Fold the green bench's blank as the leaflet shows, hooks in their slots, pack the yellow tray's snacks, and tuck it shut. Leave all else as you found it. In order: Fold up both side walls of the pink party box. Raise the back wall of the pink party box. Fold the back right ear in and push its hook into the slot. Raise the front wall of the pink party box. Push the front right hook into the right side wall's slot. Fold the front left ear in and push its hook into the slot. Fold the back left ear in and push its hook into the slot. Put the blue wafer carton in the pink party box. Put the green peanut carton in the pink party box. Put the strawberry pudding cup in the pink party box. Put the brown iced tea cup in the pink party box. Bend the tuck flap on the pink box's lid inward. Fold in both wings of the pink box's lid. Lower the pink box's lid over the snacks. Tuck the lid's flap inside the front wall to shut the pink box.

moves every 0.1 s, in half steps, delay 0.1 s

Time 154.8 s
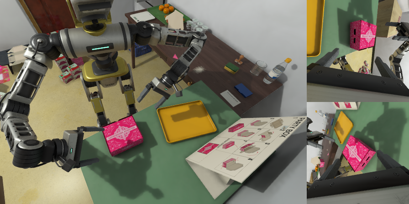C556 R462651298567565535488556418110e374640324 L506652347442569457430431483110e570621435

R500500500500500500500
hold
hold
hold
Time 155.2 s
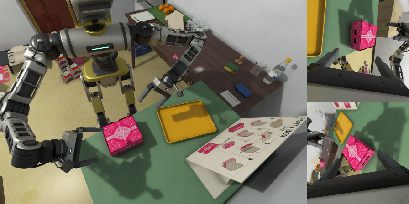C556 R461651297567565535487557419110e374640324 L506652347442569457430431483110e570621435

hold
hold
hold
hold
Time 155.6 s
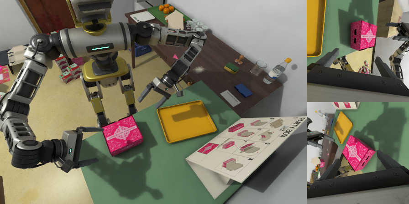C556 R461651297567565535487557418110e374640324 L506652347442569457430431483110e570621435

done
